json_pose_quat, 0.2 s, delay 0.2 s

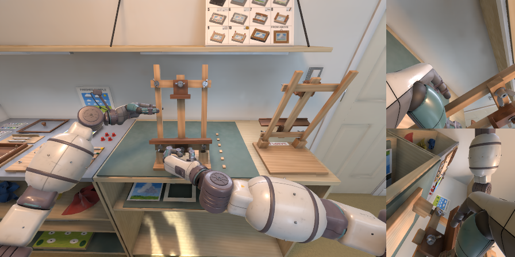R 731 54 1003, 100 -1 -10, 2 100 8, 38, tips 21 18 153, 21 98 155, 9 54 93. L 869 160 1123, 0 -100 0, -96 0 26, 35, tips 21 -20 153, 21 -97 155, 9 -54 92. Base. Head 0 30. Camera 234 0 1393, 87 0 -50, 0 -100 0
{"right": {"position": [0.731, 0.054, 1.003], "rotation": [0.671, 0.035, 0.740, 0.025], "gripper": 0.038, "thumb": [0.021, 0.018, 0.153], "index": [0.021, 0.098, 0.155], "middle": [0.009, 0.054, 0.093]}, "left": {"position": [0.869, 0.160, 1.123], "rotation": [0.563, 0.561, -0.430, 0.428], "gripper": 0.035, "thumb": [0.021, -0.020, 0.153], "index": [0.021, -0.097, 0.155], "middle": [0.009, -0.054, 0.092]}, "base": [0.000, 0.000, 0.000], "head": [0.001, 0.525]}

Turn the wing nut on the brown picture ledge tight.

{"right": {"position": [0.726, 0.053, 1.003], "index": [0.021, 0.097, 0.154]}, "left": {"gripper": 0.038, "thumb": [0.021, -0.018, 0.153], "index": [0.021, -0.098, 0.155]}}
